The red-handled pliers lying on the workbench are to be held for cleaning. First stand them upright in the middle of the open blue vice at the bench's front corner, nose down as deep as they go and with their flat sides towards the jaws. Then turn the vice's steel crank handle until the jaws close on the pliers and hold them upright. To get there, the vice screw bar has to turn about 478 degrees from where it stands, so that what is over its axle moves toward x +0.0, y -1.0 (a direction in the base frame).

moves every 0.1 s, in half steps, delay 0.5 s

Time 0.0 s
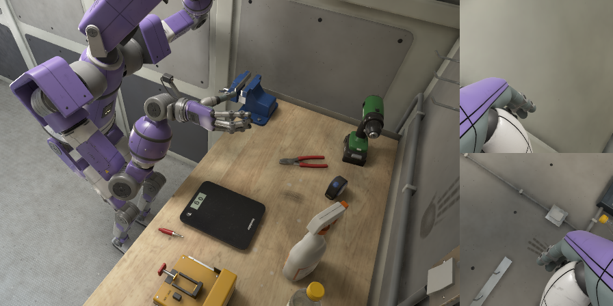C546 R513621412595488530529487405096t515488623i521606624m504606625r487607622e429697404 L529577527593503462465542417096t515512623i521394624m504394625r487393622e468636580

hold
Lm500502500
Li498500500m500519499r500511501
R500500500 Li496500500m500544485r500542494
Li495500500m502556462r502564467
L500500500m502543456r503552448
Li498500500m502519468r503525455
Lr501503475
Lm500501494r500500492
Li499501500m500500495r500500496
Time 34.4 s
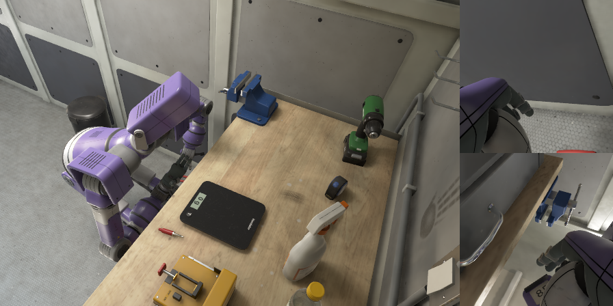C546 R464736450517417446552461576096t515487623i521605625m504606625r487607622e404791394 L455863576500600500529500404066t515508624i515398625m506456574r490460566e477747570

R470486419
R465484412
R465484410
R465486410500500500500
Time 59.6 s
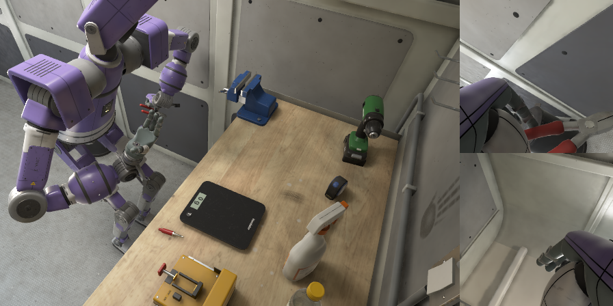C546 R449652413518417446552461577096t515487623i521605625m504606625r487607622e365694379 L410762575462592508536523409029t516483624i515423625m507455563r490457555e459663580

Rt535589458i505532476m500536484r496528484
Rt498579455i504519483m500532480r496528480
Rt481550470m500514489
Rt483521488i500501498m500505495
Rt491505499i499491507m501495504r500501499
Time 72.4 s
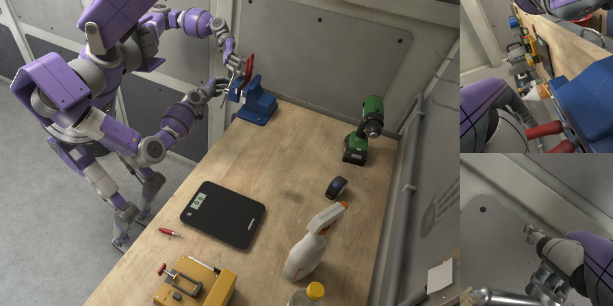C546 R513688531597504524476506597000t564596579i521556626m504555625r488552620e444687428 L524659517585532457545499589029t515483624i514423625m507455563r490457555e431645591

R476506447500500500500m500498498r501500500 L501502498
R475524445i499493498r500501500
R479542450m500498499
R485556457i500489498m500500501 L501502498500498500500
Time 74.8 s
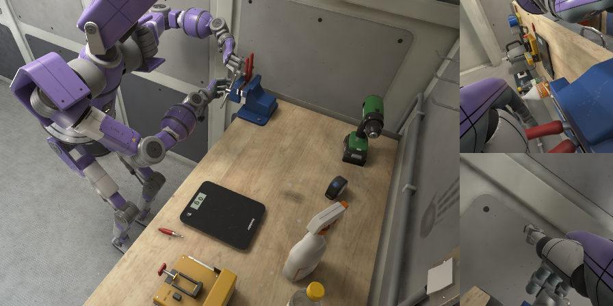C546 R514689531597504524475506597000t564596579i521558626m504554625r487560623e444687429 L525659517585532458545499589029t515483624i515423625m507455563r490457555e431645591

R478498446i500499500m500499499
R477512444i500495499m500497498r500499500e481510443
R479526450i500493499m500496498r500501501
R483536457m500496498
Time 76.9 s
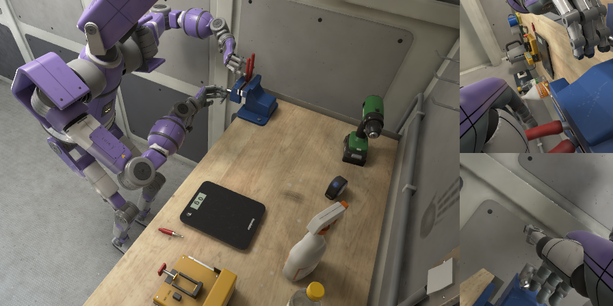C546 R504687510597504524475505597000t564596579i519563628m504554625r487558623e439688406 L525659517585532458545499589032t515485625i514421625m507455563r490457555e431646591

R447500503 L491494505i500491500m500500506r500502506
R448498480 L480490510t500505500m500500506r500501505
R456494459 L469484516501500502500
R459492446 L456476521504500507500
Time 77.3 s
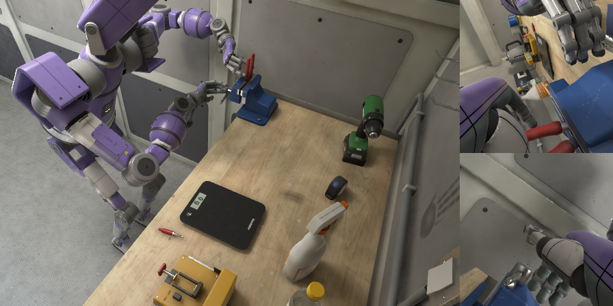C546 R502684514597504524475506597000t564596579i520563628m504554625r487558623e440688409 L525659517585532458545499589038t515489625i515417625m507456564r490457556e431646591

R460490443 L449472526505500511500m500500501r500500501
R461490445 L445470527507500515500m500500501
R464492448 L447470526510500518500
R469494459 L456476521510502518500
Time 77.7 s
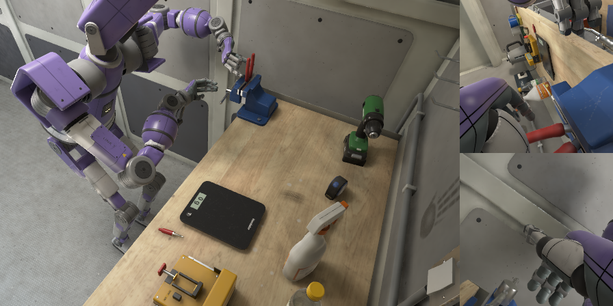C546 R492683512597505524476506597000t564596579i520563628m504554625r487558623e435691405 L522658519585532458545499589055t515501625i515406625m507456572r490460564e426646591

R478496469 L469482516507502515500
R489498484 L484490509503500510500
hold
R500500500
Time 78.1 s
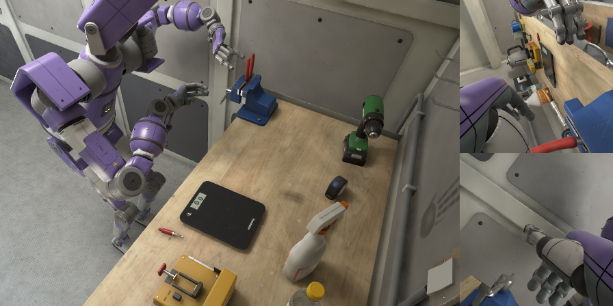C546 R483681501597505524475506597000t564596579i520563628m504554625r487558623e429691393 L511652524582541460545499590055t515501625i515406625m507456574r490460566e417642591

hold
hold
hold
hold
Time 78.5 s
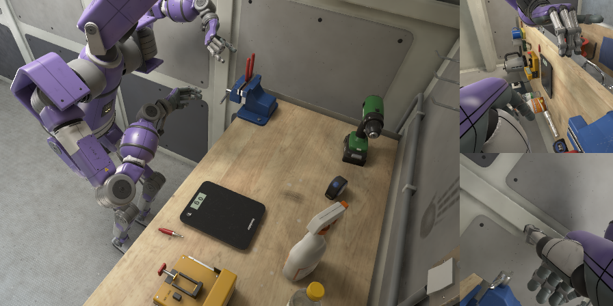C546 R479681495597504524475506597000t564596579i520563628m504554625r487558623e426690389 L505649527577550461545500589055t515501625i515406625m507456574r490460566e414640591

hold
hold
hold
hold
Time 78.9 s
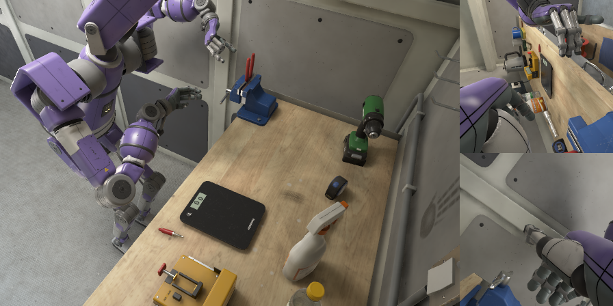C546 R479681495597504524475506597000t564596579i520563628m504554625r487558623e426690389 L505649527577550461545500589055t515501625i515406625m507456574r490460566e414640591

hold
hold
hold
hold
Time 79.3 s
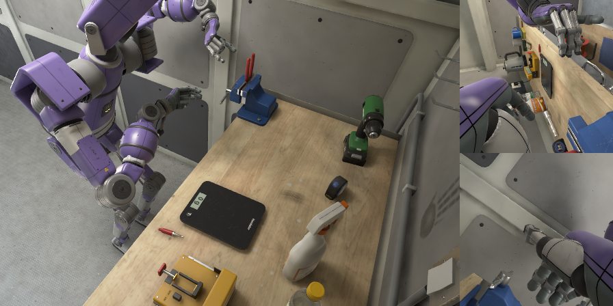C546 R479681495597504524476506597000t564596579i520563628m504554625r487558623e426690389 L505649527577550461545500589055t515501625i515406625m507456574r490460566e414640591

done
